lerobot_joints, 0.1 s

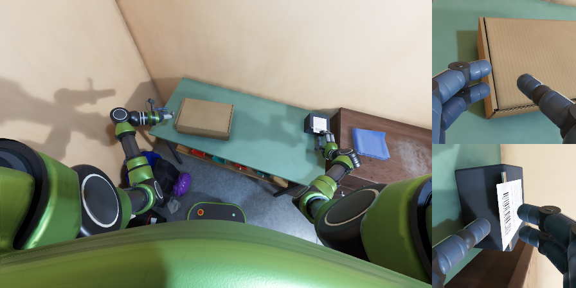R joints 49 16 65 28 -63 -56, 585 -575 847, 95 0 -30, 30 -5 95, 25, tips 0 -22 145, 12 21 146, -12 21 147. L joints 30 8 95 71 -103 41, 596 291 976, 73 -35 -59, -34 -93 14, 24, tips 0 21 146, 12 -20 147, -12 -20 146. Torso joints 677. Base. Camera 95 4 1661, 44 3 -90, 7 -100 0
{"right_j1.pos": 48.9, "right_j2.pos": 16.2, "right_j3.pos": 65.5, "right_j4.pos": 28.5, "right_j5.pos": -63.4, "right_j6.pos": -55.8, "right_grip.pos": 20, "right_thumb_x.pos": 0.0, "right_thumb_y.pos": -21.7, "right_thumb_z.pos": 145.3, "right_index_x.pos": 11.5, "right_index_y.pos": 20.6, "right_index_z.pos": 146.4, "right_middle_x.pos": -11.5, "right_middle_y.pos": 20.8, "right_middle_z.pos": 146.7, "left_j1.pos": 29.8, "left_j2.pos": 8.3, "left_j3.pos": 95.4, "left_j4.pos": 71.0, "left_j5.pos": -102.6, "left_j6.pos": 41.4, "left_grip.pos": 19, "left_thumb_x.pos": 0.0, "left_thumb_y.pos": 21.0, "left_thumb_z.pos": 146.0, "left_index_x.pos": 11.5, "left_index_y.pos": -20.1, "left_index_z.pos": 146.8, "left_middle_x.pos": -11.5, "left_middle_y.pos": -20.0, "left_middle_z.pos": 146.4, "t1.pos": 676.8, "forward.pos": 0.0, "left.pos": 0.0, "turn_left.pos": 0.0}

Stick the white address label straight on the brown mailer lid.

{"right_j1.pos": 47.3, "right_j2.pos": 19.6, "right_j3.pos": 59.3, "right_j4.pos": 28.6, "right_j5.pos": -60.2, "right_j6.pos": -55.6, "right_grip.pos": 13, "right_thumb_x.pos": 0.0, "right_thumb_y.pos": -17.8, "right_thumb_z.pos": 145.3, "right_index_x.pos": 11.5, "right_index_y.pos": 16.6, "right_index_z.pos": 146.3, "right_middle_x.pos": -11.5, "right_middle_y.pos": 16.4, "right_middle_z.pos": 146.7, "left_j1.pos": 29.8, "left_j2.pos": 8.3, "left_j3.pos": 95.5, "left_j4.pos": 71.0, "left_j5.pos": -102.6, "left_j6.pos": 41.4, "left_grip.pos": 19, "left_thumb_x.pos": 0.0, "left_thumb_y.pos": 21.1, "left_thumb_z.pos": 146.0, "left_index_x.pos": 11.5, "left_index_y.pos": -20.2, "left_index_z.pos": 146.8, "left_middle_x.pos": -11.5, "left_middle_y.pos": -19.6, "left_middle_z.pos": 146.4, "t1.pos": 676.9, "forward.pos": 0.0, "left.pos": 0.0, "turn_left.pos": 0.0}
